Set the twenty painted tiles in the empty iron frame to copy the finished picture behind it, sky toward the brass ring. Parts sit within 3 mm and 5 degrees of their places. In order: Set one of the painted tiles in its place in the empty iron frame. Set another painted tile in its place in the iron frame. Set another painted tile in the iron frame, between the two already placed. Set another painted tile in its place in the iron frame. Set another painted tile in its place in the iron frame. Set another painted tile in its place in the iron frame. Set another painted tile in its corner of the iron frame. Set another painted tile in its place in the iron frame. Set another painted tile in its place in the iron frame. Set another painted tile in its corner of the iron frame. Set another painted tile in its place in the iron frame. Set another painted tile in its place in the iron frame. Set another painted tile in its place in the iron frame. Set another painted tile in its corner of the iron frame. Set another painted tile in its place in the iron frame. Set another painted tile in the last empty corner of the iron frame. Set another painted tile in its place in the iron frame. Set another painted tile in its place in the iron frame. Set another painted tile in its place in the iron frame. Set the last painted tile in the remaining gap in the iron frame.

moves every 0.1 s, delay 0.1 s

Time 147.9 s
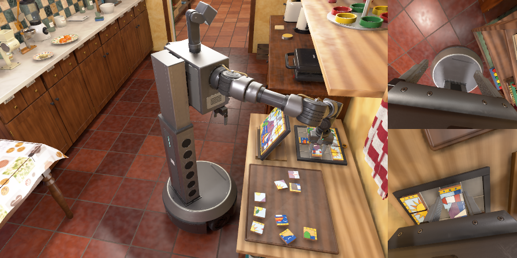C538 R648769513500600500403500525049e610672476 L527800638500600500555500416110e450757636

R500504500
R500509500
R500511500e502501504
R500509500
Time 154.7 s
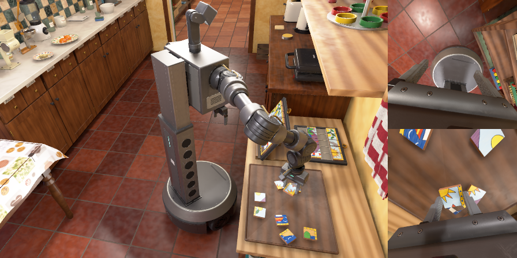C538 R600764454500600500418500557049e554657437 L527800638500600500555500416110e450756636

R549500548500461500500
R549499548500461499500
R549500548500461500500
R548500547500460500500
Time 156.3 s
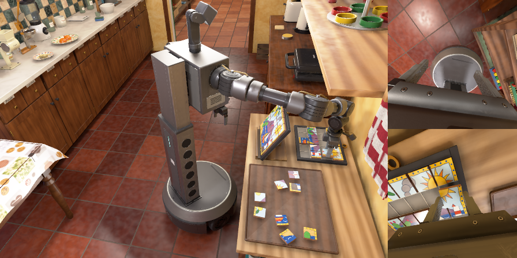C538 R661768510499600500474500403049e614672483 L527800638500600500555500416110e450757636

R499504500
R499502500
hold
hold
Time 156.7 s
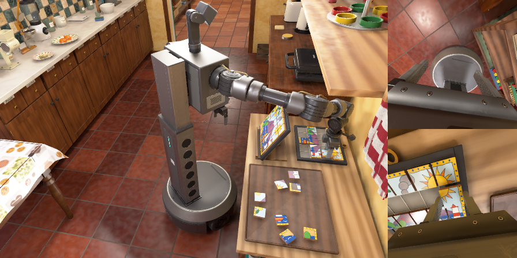C538 R661769510499600500478500403049e614673483 L527800638500600500555500416110e450757636

hold
R500504500500500499500
R500508500
R500509500
R501507501
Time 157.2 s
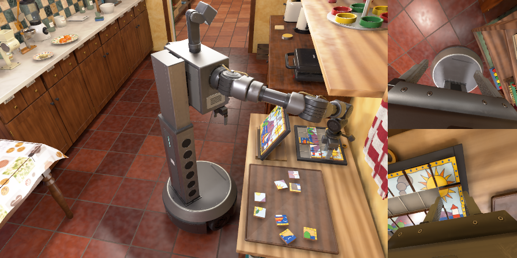C538 R661772510500600500478500403049e614674484 L527800638500600500555500416110e450757636

R500504500
R500503500500499500511
hold
hold
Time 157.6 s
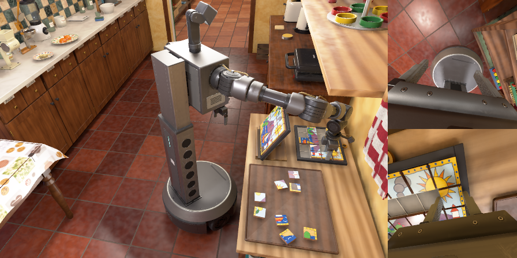C538 R661773510500600500478500402058e614674484 L527800638500600500555500416110e450757636

hold
hold
hold
R499491500
R497482499
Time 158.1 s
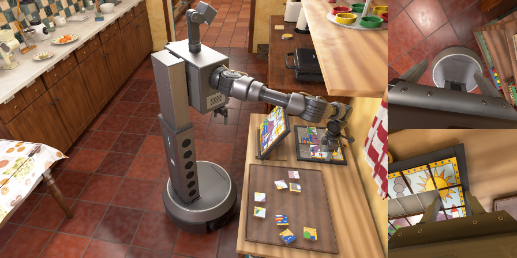C538 R661773510500600500479500402060e614674484 L527800638500600500555500416110e450757636

R487476490
R475477479500501500503
R461482467
R454488461500501500500
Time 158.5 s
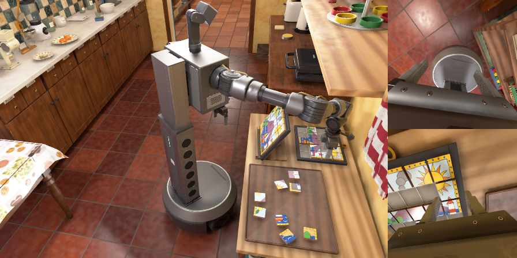C538 R655765506500600500478500402061e608670472 L527800638500600500555500416110e450757636

R448493457500501500500
R448496458500501500500
R447499457
R447500457500501501500
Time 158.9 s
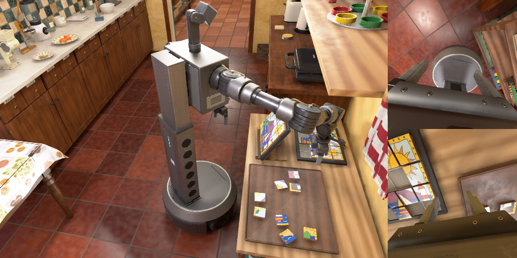C538 R635762490501600500477500403063e590666454 L527800638500600500555500416110e450757636

R447500456e449491463 Le501500500
R448500456500501500500
R448500458500501500500
R447500457
